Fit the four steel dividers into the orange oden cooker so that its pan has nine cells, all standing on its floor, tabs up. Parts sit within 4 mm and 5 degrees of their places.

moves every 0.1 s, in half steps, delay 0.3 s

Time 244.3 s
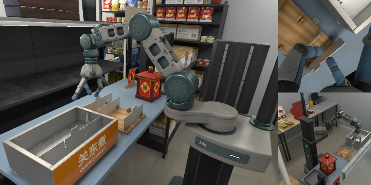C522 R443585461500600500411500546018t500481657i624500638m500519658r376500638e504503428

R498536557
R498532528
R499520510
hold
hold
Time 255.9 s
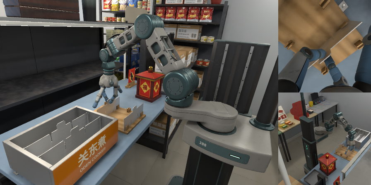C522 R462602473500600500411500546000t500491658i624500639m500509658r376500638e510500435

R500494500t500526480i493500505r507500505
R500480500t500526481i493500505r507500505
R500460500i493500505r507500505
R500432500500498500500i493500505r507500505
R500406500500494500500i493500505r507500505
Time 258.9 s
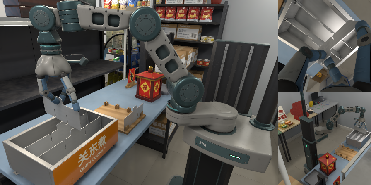C522 R431565380501600500449500414000t500493656i598500656m500507656r402500656e502499390

R500506500
hold
hold
R500506500
R501514499499500501500
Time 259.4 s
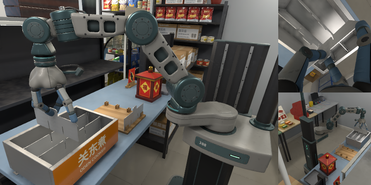C522 R430570377500600500454500411000t500493656i598500656m500507656r402500656e501500388

R503518500t500525482m500461465
R501520501499500501500
R500524500
R500528500
R500532500
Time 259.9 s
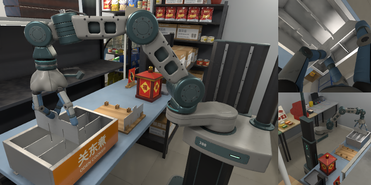C522 R430574377499600499454499411000t500493656i598500656m500507656r402500656e501500389

R503538500
R500542500
R500542500
R500540500
R500538500
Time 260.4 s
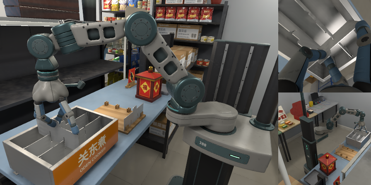C522 R430583377499600499454498411000t500493656i598500656m500507656r402500656e500501388

R501532499
R503524500
R500510500
hold
hold
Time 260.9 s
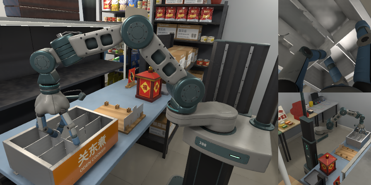C522 R430593377499600499454499411000t500493656i598500656m500507656r402500656e498503388

Rt500513492m500478485
Rt500499500m500501500
Rt500498500m500502500
Rt500496500m500504500
R500500500t500492500i508500496m500509500r492500496
R500496500t500490501i515500491m500510500r485500492
R501480501500502500500t500494501i520500487m500508501r485500491
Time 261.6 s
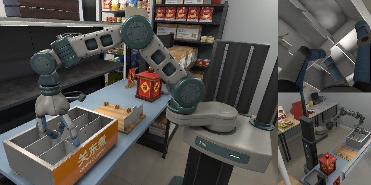C522 R430593377499600499454498411001t500490656i598500656m500509657r402500656e498503388

R506464506500506500500i521500486m500503501r484500490
R523452522500516500500i517500487r485500489
R541454542500528500500i509500493r488500491
R552466558500536500500
R558482564499538499500r495500496
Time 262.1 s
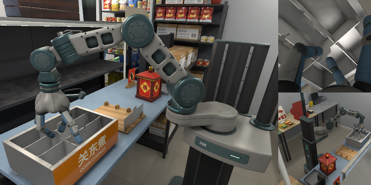C522 R431588378499600499451498413018t500481657i617500644m500518657r387500647e501500389

R559496565500538497500
R561502567501538499500e547472531
R562502568501538499500
R562502568500538497500
R562502565500540497500
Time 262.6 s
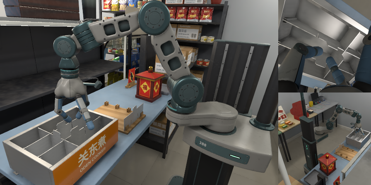C522 R445583393499600499426498433018t500482657i624500638m500518658r376500639e514490396

R561504564501540499500
R561502567501538499500
R561502567499538499500
R561502567499538499500
R561504567501538499500
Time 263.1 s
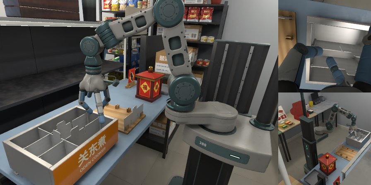C522 R461583411499600500407499463018t500482657i624500638m500518658r376500638e527486402

R561504567501538499500
R561504564500538497500
R561504567500538497500
R561506567501538499500
R561510567501538499500
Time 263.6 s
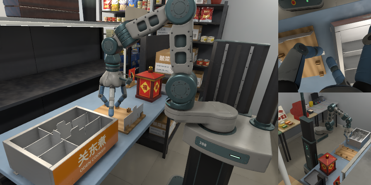C522 R477584429499600500400499497018t500482657i624500638m500518658r376500638e537484406

R559514565501540499500
R558522564500538500500
R554530557500534500500
R539534540501524499500
R520534522501512499500
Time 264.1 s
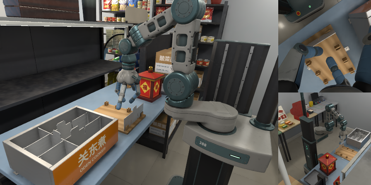C522 R493587446499600500405500532018t500482657i624500638m500518658r376500638e542483410

R509522508
hold
R500498500500500500500
hold
hold
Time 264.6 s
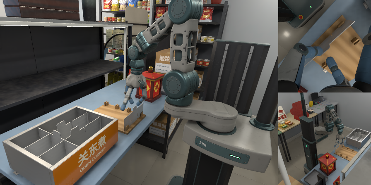C522 R500594454500600500411500546018t500482657i624500638m500518658r376500638e540484414

R499516499t500504501m500495500
R499532499
R499540499t500505500m500494500
R499536499t500506500m500494500
R500522500t500506500m500494500
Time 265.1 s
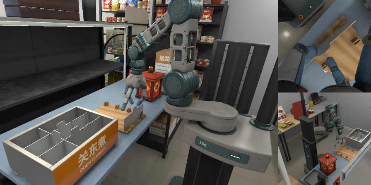C522 R500597454500600500411500546012t500484658i624500638m500515658r376500638e538484416

Rt500506500m500494500
Rt500502499m500498499
Rt500512493i499500501m500482489r502500501
R500500500t500522484i496500504m500467474r505500504
Rt500528479i493500506m500459464r507500506
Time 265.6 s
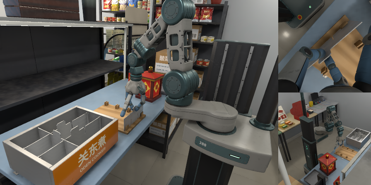C522 R499602454500600500411500546000t500491658i624500638m500509658r376500638e535485419

Ri493500506m500461465r507500505
R500496500i493500506m500461465r507500505
R500482500i493500505r507500505
R500464500i493500505r507500505
R499438499500496500500t500526481r507500505
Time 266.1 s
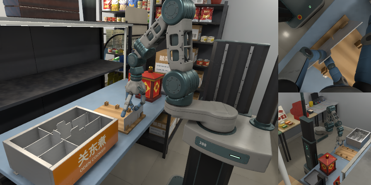C522 R500602454500600500411500546000t500493656i616500645m500507657r385500645e535485419

R497416497500490500500i494500504r507500504
R493412493500478500500i494500503r507500504
R487420485499468499500r508500504
R475434477500462497500i496500502r507500504
R465444470501462499500i494500503r506500503
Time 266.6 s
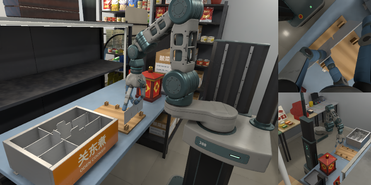C522 R499588453499600500409499541000t500493656i609500650m500507657r393500651e544483410

R458456463500462500500i493500504
R454464459499462499500
R451472456499462499500
R451480453499464501500
R449484452499464501500
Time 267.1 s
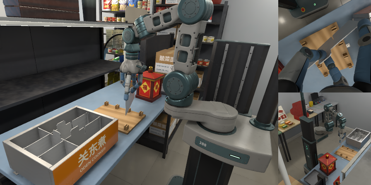C522 R491573446500600500400500509000t500493656i600500655m500507657r402500655e546483406

R448488453500462500500
R447492452500462500500
R447496452499464501500
R447496452499464501500
R447498452501462501500
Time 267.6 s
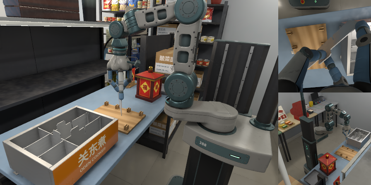C522 R478569433501600500403501475000t500493656i598500656m500507657r402500655e540484406

R448498450501462501500
R448498450499464501500
R448498453499464501500
R448500453499462501500t500525481m500460464
R448500450500462500500
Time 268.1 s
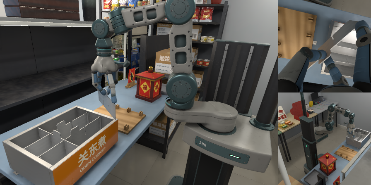C522 R464568420500600501417501444000t500493656i598500656m500507657r402500655e531485405

R448498450500462500500
R445500450500464503500
R447502452500468503500
R458504460499476501500
R470506471500486500500
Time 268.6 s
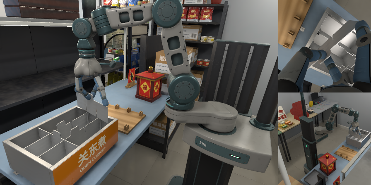C522 R450569407501600500441501419000t500493656i598500656m500507657r402500655e519488402

R483504486
hold
hold
R503498500499500501500
hold
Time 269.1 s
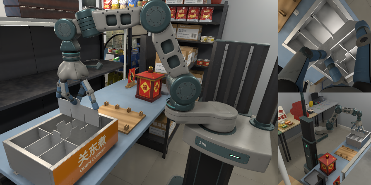C522 R441570400501600500454501411000t500493656i598500656m500507657r402500655e512492399

hold
hold
R499504501499500501500
R500512500496500502500
R500518500
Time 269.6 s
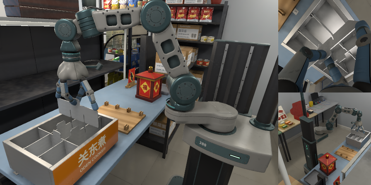C522 R442570399500600500454500411000t500493656i598500656m500507657r402500655e513491400

R500520500
R501524499
R500528500
R501534501
R500538500
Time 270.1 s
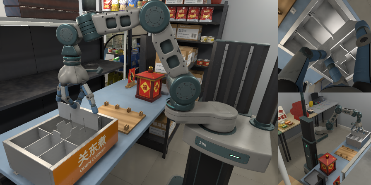C522 R441575399499600498454498411000t500493656i598500656m500507657r402500655e512492400

R501542499
R501542499
R500540500
R500538500
R500530500
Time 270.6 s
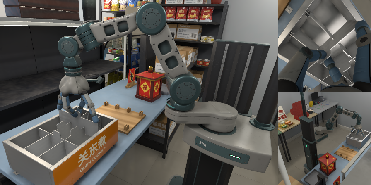C522 R441586399499600498454498411000t500493656i598500656m500507657r402500655e509493400

R501524501
Rt500525483m500460463
R500502500
hold
hold
